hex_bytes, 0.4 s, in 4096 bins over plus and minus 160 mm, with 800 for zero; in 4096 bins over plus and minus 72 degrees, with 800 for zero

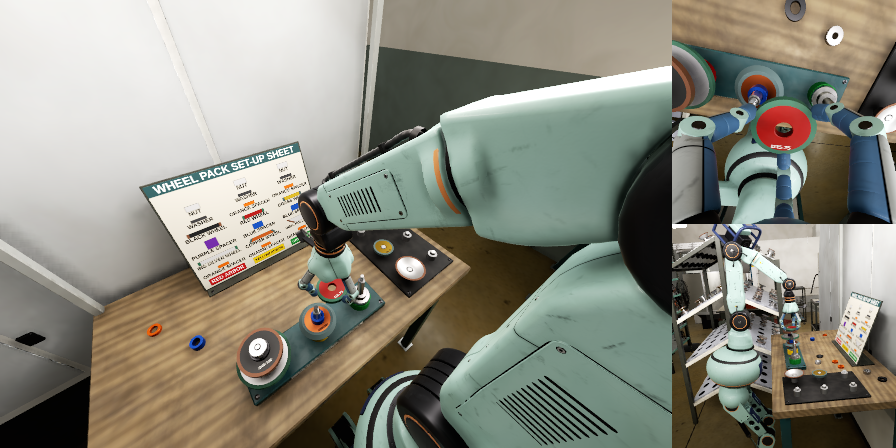R -10 478 283, 1 100 2, 96 -2 29, 69, tips 0 -43 146, 37 21 146, -37 21 145. Base. Head -36 44. Camera 1536, 0 69 72, 100 0 0

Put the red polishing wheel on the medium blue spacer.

76760B93780B8027F69F3800800800800800800800800800800800800800800
